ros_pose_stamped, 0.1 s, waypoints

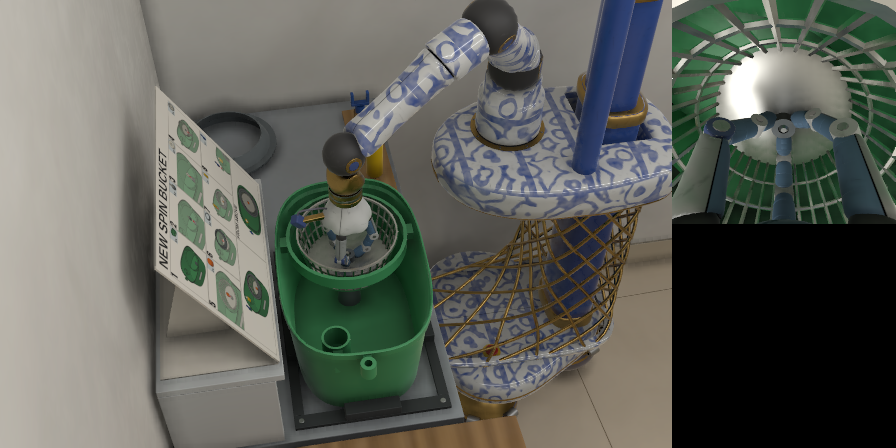R 460 317 134, 0 0 -100, -40 -92 0, 19, tips 0 -18 145, 15 8 144, -15 9 144. Base. Camera 592 1432 1386, -7 -69 -72, -99 14 -4
pose: {position: {x: 0.4599, y: 0.3170, z: 0.1338}, orientation: {x: -0.979, y: 0.202, z: -0.002, w: 0.001}}
gripper: {position: 0.0189}
thumb: {thumb_x: 0.0000, thumb_y: -0.0178, thumb_z: 0.1446}
index: {index_x: 0.0154, index_y: 0.0082, index_z: 0.1444}
middle: {middle_x: -0.0148, middle_y: 0.0085, middle_z: 0.1442}
base: {forward: 0.0000, left: 0.0000, turn_left: 0.000}

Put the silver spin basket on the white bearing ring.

pose: {position: {x: 0.4599, y: 0.3170, z: 0.1238}, orientation: {x: -0.979, y: 0.203, z: 0.000, w: 0.007}}
gripper: {position: 0.0237}
thumb: {thumb_x: 0.0000, thumb_y: -0.0209, thumb_z: 0.1451}
index: {index_x: 0.0170, index_y: 0.0093, index_z: 0.1447}
middle: {middle_x: -0.0174, middle_y: 0.0101, middle_z: 0.1446}
base: {forward: 0.0005, left: -0.0003, turn_left: 0.001}
